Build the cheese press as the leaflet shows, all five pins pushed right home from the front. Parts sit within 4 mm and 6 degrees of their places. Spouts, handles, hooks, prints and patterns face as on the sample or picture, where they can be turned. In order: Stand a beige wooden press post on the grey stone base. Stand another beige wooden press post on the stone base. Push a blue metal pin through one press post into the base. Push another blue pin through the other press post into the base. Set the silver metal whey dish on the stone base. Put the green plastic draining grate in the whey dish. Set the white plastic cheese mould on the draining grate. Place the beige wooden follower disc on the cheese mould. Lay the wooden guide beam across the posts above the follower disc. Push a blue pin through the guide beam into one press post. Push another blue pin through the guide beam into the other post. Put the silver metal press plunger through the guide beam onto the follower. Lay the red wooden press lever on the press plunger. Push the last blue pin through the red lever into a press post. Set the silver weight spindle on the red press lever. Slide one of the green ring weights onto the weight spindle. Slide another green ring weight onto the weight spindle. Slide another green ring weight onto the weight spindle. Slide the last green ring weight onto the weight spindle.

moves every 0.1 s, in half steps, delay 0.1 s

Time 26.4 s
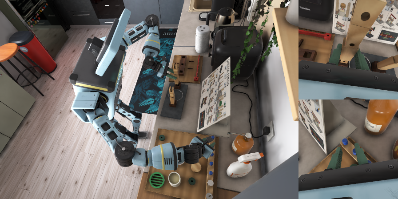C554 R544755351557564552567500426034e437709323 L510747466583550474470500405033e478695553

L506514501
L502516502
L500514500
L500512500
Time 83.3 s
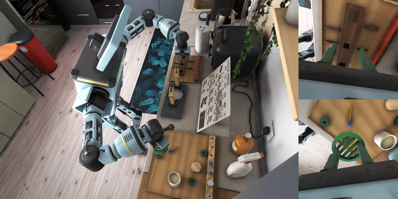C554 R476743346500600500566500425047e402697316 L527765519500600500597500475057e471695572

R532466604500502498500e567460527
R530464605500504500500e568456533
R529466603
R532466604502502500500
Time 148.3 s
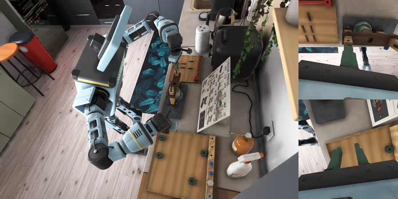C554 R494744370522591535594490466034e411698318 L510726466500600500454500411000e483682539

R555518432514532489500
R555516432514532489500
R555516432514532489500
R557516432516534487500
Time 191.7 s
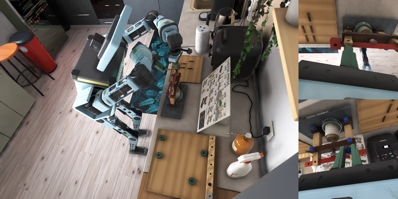C554 R488733475561577481530500595016e464674410 L510726466500600500454500411000e482680538

hold
hold
R498500500
R500502498 L500502500
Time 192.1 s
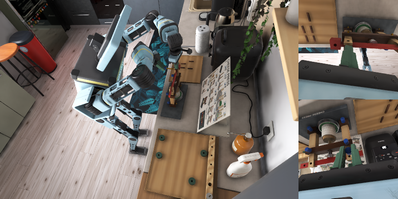C554 R489734476562576481529500596016e464676411 L510726466500600500454500411000e482680538

R505502491500500502500 L500508500
R508504485 L502516500
R510504484 L502518500
R512502488 L500516500
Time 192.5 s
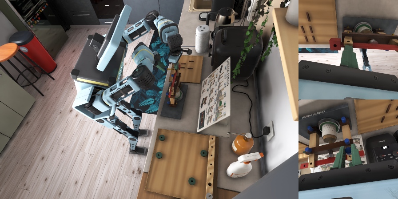C554 R490735475561577482529500596016e465677409 L510728466500600500454500411000e483680539

R515500493 L498514500
R513500496 L500516500
R513500496 L500518500
R515500495
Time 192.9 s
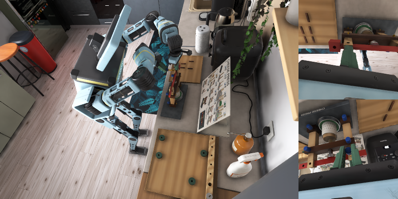C554 R492735473561577481529500596016e465677408 L510729465501600500454500411000e483681539

R515500495
hold
hold
R521500492
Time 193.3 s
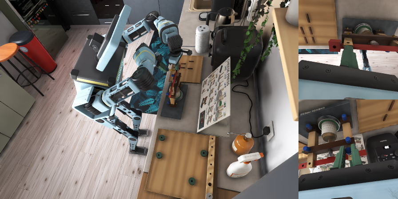C554 R493735473561577482529500596016e465677407 L511729465501600499454500411000e483681539

R531500489
R538500487
R548500484
R552500483
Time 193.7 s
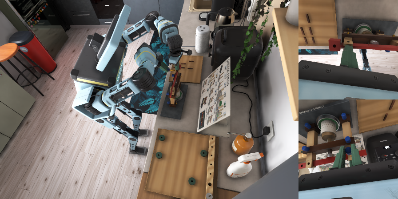C554 R495735472560578482529500596016e466677406 L511729465502600499454500411000e483681539

R550500482
R546500482
R548500482
R544502483
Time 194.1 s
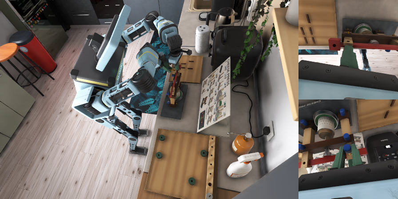C554 R499735471560578483528500596018e466678404 L511729465502600499454500411000e483681539

R540502483
R538502484
hold
hold
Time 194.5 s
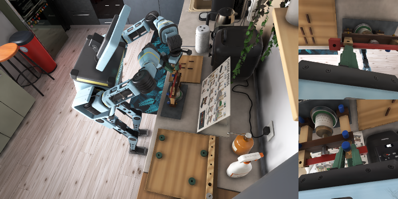C554 R503735470560578482529500596008e466678403 L510729465502600499454500411000e483681539

hold
R519504493
R521502492
R523502492
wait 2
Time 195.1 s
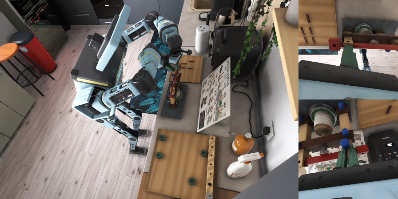C554 R504735470560578482529500596007e466678403 L511729465502600499454500411000e483681539

R525504490
R527504489
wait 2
R513504494
R502504498499502496527
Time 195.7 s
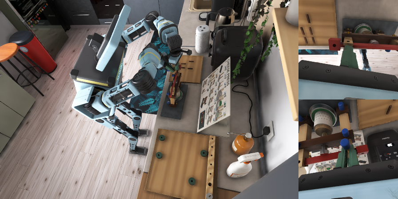C554 R504735470560578482529500596007e466679403 L511729465502600499454500411000e483681539

R500504498
R500502500
hold
hold
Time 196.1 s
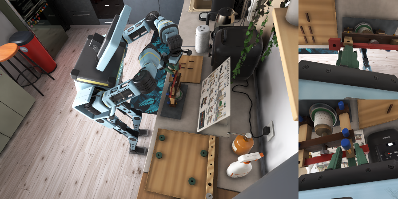C554 R503735469561577482529499596034e466678403 L510729466501600500454500411000e483681539

hold
hold
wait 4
R496502503
R489504506498500498500
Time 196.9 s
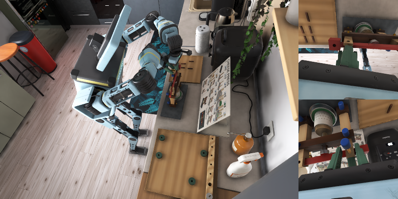C554 R503735470561577482529499596034e466678403 L510729466500600500454500411000e483681539

R481504507497498496500
R479502508
R477502508499500496500
R477502508499500496500
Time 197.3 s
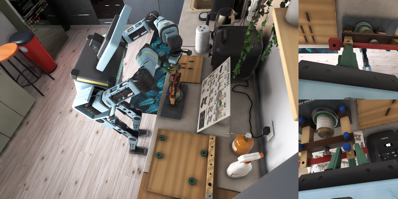C554 R499735471563575481529500596034e466678405 L510729466500600500454500411000e483681539

R481502507499500496500
R485502507
R492502503498500498500
hold
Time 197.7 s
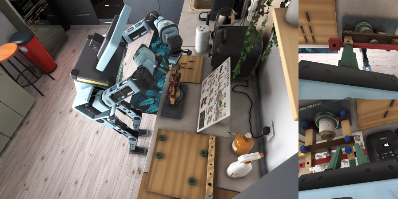C554 R494736473565573481529500596034e465677408 L510729466500600500454500411000e483681539

R502502500
hold
R502502500500500502466
R504502499
hold
